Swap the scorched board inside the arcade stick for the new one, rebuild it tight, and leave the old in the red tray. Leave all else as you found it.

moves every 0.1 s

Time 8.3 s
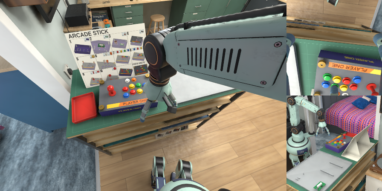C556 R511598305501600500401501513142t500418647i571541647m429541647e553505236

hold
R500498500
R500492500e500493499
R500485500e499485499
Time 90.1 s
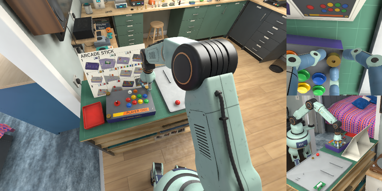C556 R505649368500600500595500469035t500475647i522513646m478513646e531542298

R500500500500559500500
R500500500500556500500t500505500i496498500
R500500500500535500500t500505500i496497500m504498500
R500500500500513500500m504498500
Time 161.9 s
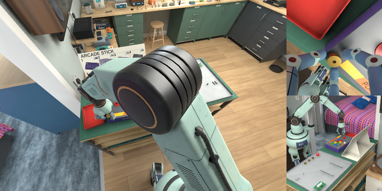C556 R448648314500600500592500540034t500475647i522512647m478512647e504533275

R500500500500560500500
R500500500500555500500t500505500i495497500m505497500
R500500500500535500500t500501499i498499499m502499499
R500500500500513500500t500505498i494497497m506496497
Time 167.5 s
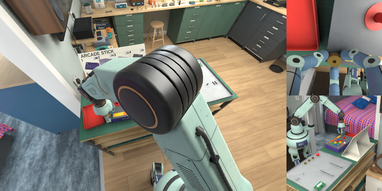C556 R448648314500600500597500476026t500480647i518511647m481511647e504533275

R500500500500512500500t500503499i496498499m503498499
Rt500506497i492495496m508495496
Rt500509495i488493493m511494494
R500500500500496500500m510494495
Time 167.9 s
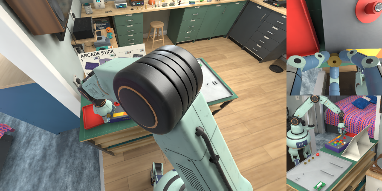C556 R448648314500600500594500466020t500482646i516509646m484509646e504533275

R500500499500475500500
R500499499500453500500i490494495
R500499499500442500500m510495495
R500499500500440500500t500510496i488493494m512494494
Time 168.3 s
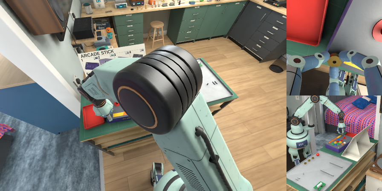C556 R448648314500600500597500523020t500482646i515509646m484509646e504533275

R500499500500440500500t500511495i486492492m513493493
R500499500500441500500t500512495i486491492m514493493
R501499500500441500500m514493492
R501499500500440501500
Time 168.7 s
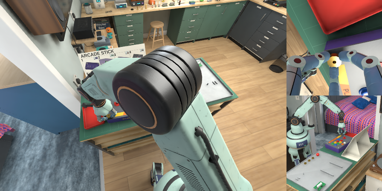C556 R448648314501600500543499590019t500483646i515509646m484509646e504533275

R500499500500439501500
R500499500500440500500
R500499500500441500500
R500499501500440500500
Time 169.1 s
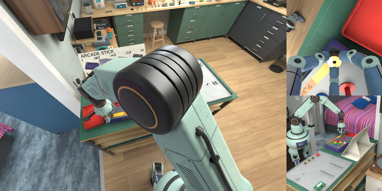C556 R448648314500600500456500590019t500483646i515508646m484509646e504533275

R500499501500441500500
R500499500500441500500
R500499500500440500500
R499499500500439501500
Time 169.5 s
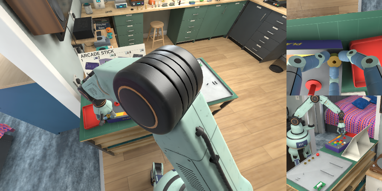C556 R448648314500600500402500522019t500483646i515508646m484509645e504533275

R499499500500440501500
R499499500501440500500
R499499500501441500500
R499499500500441500500
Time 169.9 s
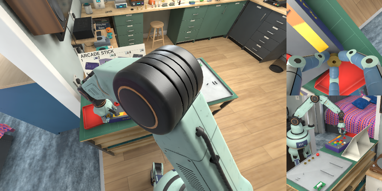C556 R448648314500600500421500438019t500482646i516508646m484509645e504533275

R499499500500440500500
R499498500500440500500
R500498499500441500500t500512494i485494492m513492493
R500499500500440500500
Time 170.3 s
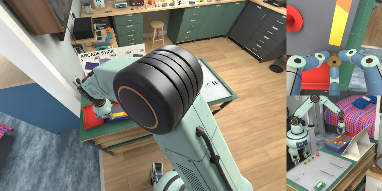C556 R448648314500600500499500400019t500483646i516508646m485509645e504533274

R500499500500440500500
R500499500500444500500
R500499499500466500500
R500499499500488500500
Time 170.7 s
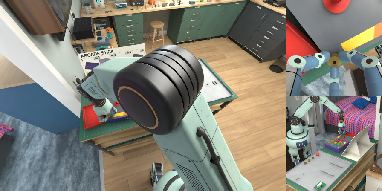C556 R448647314501600500567500426019t500483646i515508646m484509645e504532274

Rt500509496i488494494m511493495
R500500500t500511495i486493493m512492494
Ri485493492m513492493
R500497500t500509496i488494494m512493494
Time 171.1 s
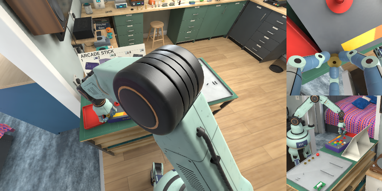C556 R448647314501600500569500427019t500483646i515509646m484509646e504532274

R500494500t500507496i490495495m509495495
R500491499
R501490500500501500500
R510491503500508500500t500508497
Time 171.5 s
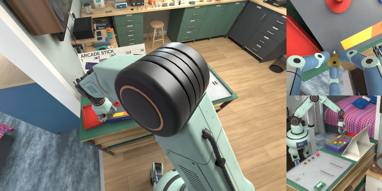C556 R448644314501600500568500427020t500483645i515509646m484509646e505531273

R522493506500518500500
R535496509500529500500
R546499513500538500500m510494495
R552500515500541500500t500509496i488494494m512493494
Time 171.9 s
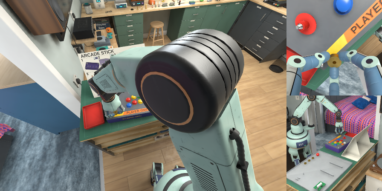C556 R462642318500600500534500406020t500483646i515509646m484509646e514526274

R556499515500541500500t500511495i486493493m514492493
R559499515500541500500i486492492
R559500516500541499500
R558500516499541499500
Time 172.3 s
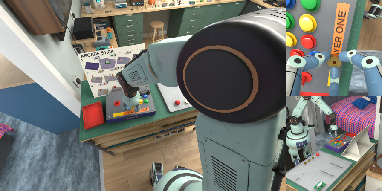C556 R487642325500600500473500404019t500483646i515509646m484509646e526521274

R558500516499541499500
R559500516500542499500
R559500516500542499500
R559500516500541499500
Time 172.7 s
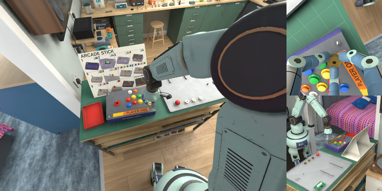C556 R512642332499600500421499439019t500483646i515509646m484509646e538519275

R559501515500541499500
R558503515500541499500
R558505516500541499500
R558506516500541499500
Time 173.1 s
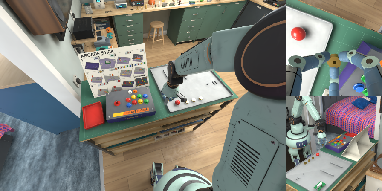C556 R538643338499600500400499497019t500483646i515509646m484509646e547520278

R558506516500541499500
R558506516500540499500
R558506515500540499500
R557506515500541499500
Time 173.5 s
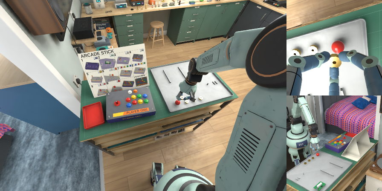C556 R563646345499600500416500555019t500483646i515509646m484509646e557523283

R558507516500542499500
R559507516500541499500
R559506516500541499500
R558506515500541499500
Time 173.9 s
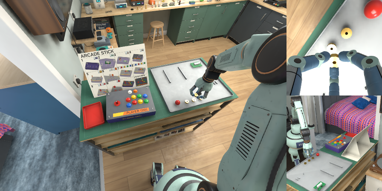C556 R588649352500600499465501594019t500483646i515509646m484509646e568531289

R556507515501541499500
R551512513501541499500
R543519511500539499500
R527525507500533499500
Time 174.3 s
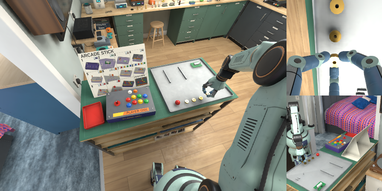C556 R610654358500600499525501597019t500483646i515509646m484509646e580541295

R511527503501524499500
R501519501501512499500
R499511500t500508496i489495494m511494494
Rt500503499i496498499m504498499
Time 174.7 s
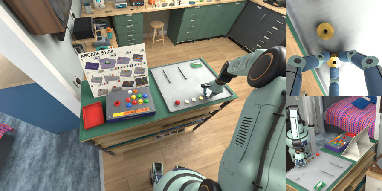C556 R613662359501600500546500589019t500483646i515509646m484509646e583546298

Rt500499500i501500500m499501500
R500500500t500497500i503501500m497502500
Rt500495500i504502500m496502500
hold
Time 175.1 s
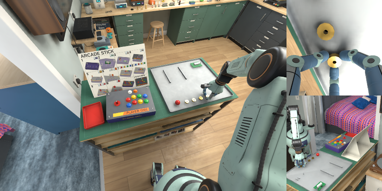C556 R613663358501600500546500589026t500480646i518510646m481511646e582547298

Rt500497500i503502500
Rt500498500
R500499500t500498500i502501500m499501500
R500493500
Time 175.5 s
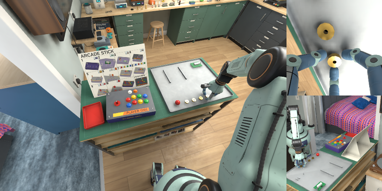C556 R613662358501600500546500589032t500476646i521512646m479512646e582546298

R500486500
R500479500
R500476500
R500479500
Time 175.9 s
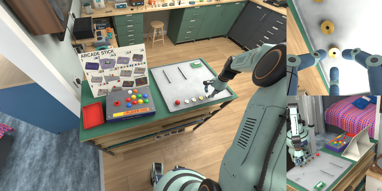C556 R613653359501600500546499589034t500475646i521512646m478513646e581542295

R500484500i501501500
R500492500
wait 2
Rt500499501m499500501
Rt500491503i507504503m493504503
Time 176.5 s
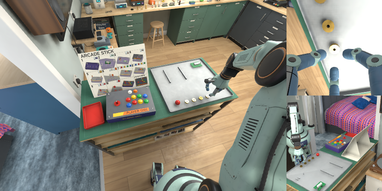C556 R613650358501600500546500589035t500475646i522513646m478513646e581540294

Rt500473505i522513505m477513505
Rt500459503i538522503m462522502
Rt500455497i540523497m459523497
Rt500469495i529516495m471517495
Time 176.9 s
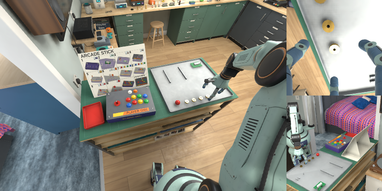C556 R613650358501600500546500589115t500434651i556533651m444532651e581540294

Rt500484496
Rm495503498
hold
hold
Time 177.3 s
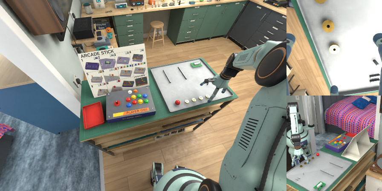C556 R613650358501600500546500589142t500418647i571540647m429541647e581540294

R492499500500496501500t500506500i495498500m505497500
R484498499500490501500t500513500i490495500m510494500
R473497497500484500500i490495500m510494500
R463496496500479500500t500509499i491495499m509495499
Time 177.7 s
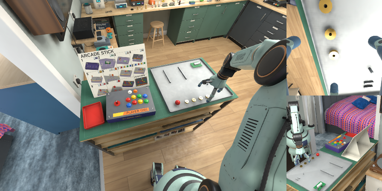C556 R607650358500600500533500594126t500429647i562536647m439535647e577538293

R451494496500477500500t500506500i491495500m509495500
R442493494500477500500t500505500i491494500m510494500
R438493494500478500500t500505500i490494500m511494500
R437494494500478500500t500506500i491494500m510494500
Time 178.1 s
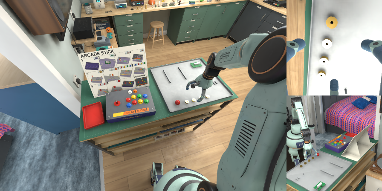C556 R583647355501600500499500600104t500437647i551529647m450529647e566531290

R438494494499477500500t500507500i490495500m510494500
R438493494499477501500t500508500i490494500m510494498
R438493494500478501500t500509500i490494496m510494494
R439493494500478501500t500509500i490494492m510494490
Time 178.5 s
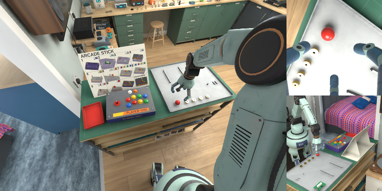C556 R556644353501600500466500594078t500446647i539522646m463521644e554526286

R439493494499477501500t500509500i488493486m511494488
R438494494499477501500t500511495i490494490m510494492
R438494494500477501500t500512491i491495494m509495496
R439494493500478501500t500512488i497499498m503499499
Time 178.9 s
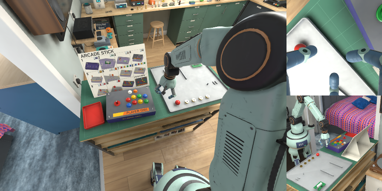C556 R529641350501600500436500577049t500460642i526515633m475514633e543524284

R437493493500478501500t500512490i496498499m503498499
R437493494500477501500t500509495
R438494494500477500500t500507498
R439494494500477500500t500496504i498499499m503498499
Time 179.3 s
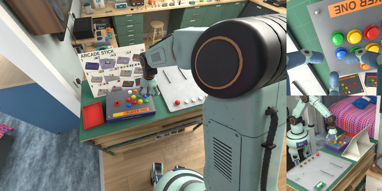C556 R502638347501600501414501550036t500473633i522513632m478513633e532526283

R439495493499478501500t500497502i494496497m506497497
R440497494499477501500t500499498i500500501m500501500
R453506495500477501500t500505497i501501501m498501501
R467515497500478501500t500505498
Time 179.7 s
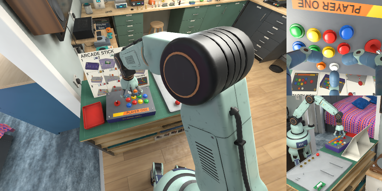C556 R478638344501600500402501518034t500472633i520512632m480512632e521531284

R484518499500483501500
R495517500500487501500
R500510500500493501500
hold
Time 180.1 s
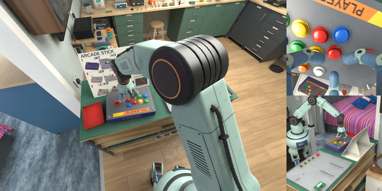C556 R474644344500600500400500498034t500475633i521513633m479512632e517534286

hold
hold
R500502499
R500505499
